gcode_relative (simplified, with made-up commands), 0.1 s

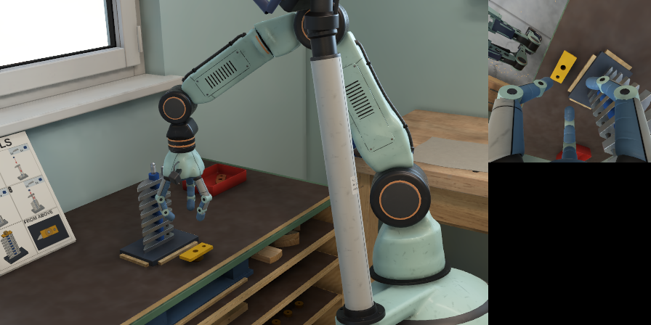R 347 268 128, 0 -1 -100, 97 24 0, 59, tips 0 -38 147, 33 19 146, -33 19 147. Base. Camera -809 1021 707, 74 -59 -32, -63 -77 -4

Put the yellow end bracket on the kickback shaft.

G91 G1 X-3.7 Y-0.9 Z-14.1 A0.2 B0.0 C-0.2 S59.7
